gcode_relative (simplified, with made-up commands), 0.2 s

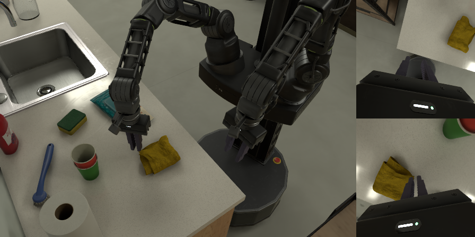R 614 -123 47, -1 3 -100, 45 -89 -3, 11. L 488 176 147, 5 -9 -99, -17 -98 8, 36. Camera 1019 411 917, -51 -43 -74, -65 76 0

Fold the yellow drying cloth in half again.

T1 G91 G1 X-5.2 Y5.6 Z6.8 A-0.3 B-0.3 C-7.5 S51.3
